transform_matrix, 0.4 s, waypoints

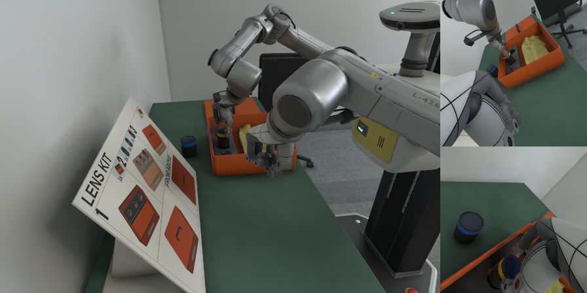R 623 -52 906, 0 0 -100, 37 -93 0, 22, tips 14 25 134, 16 76 135, 7 49 67, -11 47 60. L 561 305 973, 0 0 -100, -25 97 0, 0, tips 23 -48 87, 19 -51 134, 6 -47 81, -11 -44 72. Base. Camera 698 751 1300, -7 -87 -49, -99 10 -3
right matrix: 0.928 0.372 -0.003 0.623 0.372 -0.928 -0.001 -0.052 -0.003 0.000 -1.000 0.906; gripper: 0.022; thumb: 0.014 0.025 0.134; index: 0.016 0.076 0.135; middle: 0.007 0.049 0.067; ring: -0.011 0.047 0.060
left matrix: -0.967 -0.253 0.004 0.561 -0.253 0.967 -0.002 0.305 -0.004 -0.003 -1.000 0.973; gripper: 0.000; thumb: 0.023 -0.048 0.087; index: 0.019 -0.051 0.134; middle: 0.006 -0.047 0.081; ring: -0.011 -0.044 0.072
base: 0.000 0.000 0.000

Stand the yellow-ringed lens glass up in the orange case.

right matrix: 0.928 0.373 -0.002 0.624 0.373 -0.928 -0.002 -0.051 -0.003 0.001 -1.000 0.900; gripper: 0.006; thumb: 0.015 0.037 0.131; index: 0.018 0.064 0.132; middle: 0.007 0.048 0.068
left matrix: -0.967 -0.254 0.004 0.561 -0.254 0.967 -0.005 0.305 -0.003 -0.006 -1.000 0.973; thumb: 0.023 -0.048 0.086; index: 0.018 -0.051 0.134; ring: -0.011 -0.043 0.072
